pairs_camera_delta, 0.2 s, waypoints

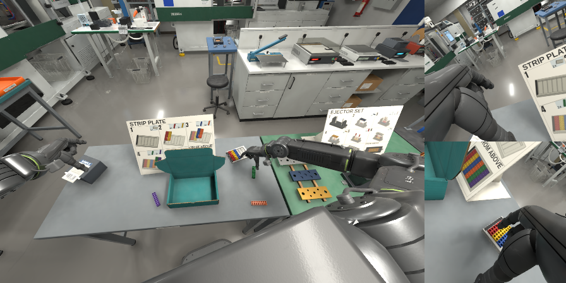R 187 104 716, -8 73 67, -69 -53 50, 61, tips 13 -11 103, 13 89 103, 5 37 62, -8 33 56, -18 33 50. L -405 41 446, 11 33 94, 38 86 -34, 59, tips 13 10 103, 13 -86 105, 5 -36 62, -9 -34 56, -18 -33 50. Base. Head -19 50. Camera 725, 0 -64 -77

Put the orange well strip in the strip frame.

R: position x=+8 y=+27 z=-37 rotation rx=+4.4 ry=-4.6 rz=-10.5 grip=-1 thumb thumb_x=+1 thumb_y=+0 thumb_z=+0 index index_x=+0 index_y=+0 index_z=+1 middle middle_x=-1 middle_y=+0 middle_z=+0 ring ring_x=+0 ring_y=+0 ring_z=+0 little little_x=+0 little_y=+0 little_z=+0 | L: position x=+0 y=+0 z=+0 grip=-1 thumb thumb_x=+0 thumb_y=+0 thumb_z=+0 index index_x=+0 index_y=-3 index_z=-1 middle middle_x=+0 middle_y=-1 middle_z=-1 ring ring_x=+0 ring_y=+0 ring_z=-1 little little_x=+0 little_y=+0 little_z=+0 | base forward=+0 left=+0 turn_left=+0.0 | head pan=+0.1 tilt=+0.0
